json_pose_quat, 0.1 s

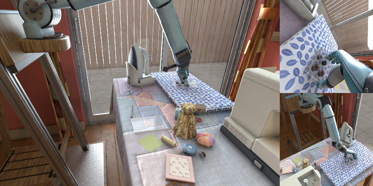R 914 -7 55, 45 -6 -89, 13 99 0, 84, tips 16 -2 124, 21 97 125, 4 97 125, -13 91 121, -28 92 108. Camera 437 -851 431, 20 87 -44, 98 -21 1
{"arm": {"position": [0.914, -0.007, 0.055], "rotation": [0.232, 0.065, 0.970, -0.016], "gripper": 0.084, "thumb": [0.016, -0.002, 0.124], "index": [0.021, 0.097, 0.125], "middle": [0.004, 0.097, 0.125], "ring": [-0.013, 0.091, 0.121], "little": [-0.028, 0.092, 0.108]}}

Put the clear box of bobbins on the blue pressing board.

{"arm": {"position": [0.914, -0.007, 0.054], "rotation": [0.231, 0.070, 0.970, -0.017], "gripper": 0.069, "thumb": [0.016, 0.011, 0.125], "index": [0.021, 0.089, 0.126], "middle": [0.004, 0.092, 0.125], "ring": [-0.012, 0.091, 0.122], "little": [-0.027, 0.093, 0.108]}}
